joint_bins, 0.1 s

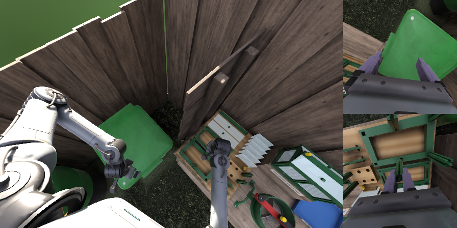R joints 2 -1 -17 87 7 -88 29, 424 -135 163, 0 0 -100, 31 95 0, 19. L joints 51 57 -120 136 -49 -58 152, 110 230 235, 0 0 -100, 0 100 0, 94. Torso joints 760. Base. Camera 211 28 1019, 35 19 -92, 48 -88 0

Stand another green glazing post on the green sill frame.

128 128 128 128 128 128 128 0 128 128 128 128 128 128 128 255 128 128 128 128
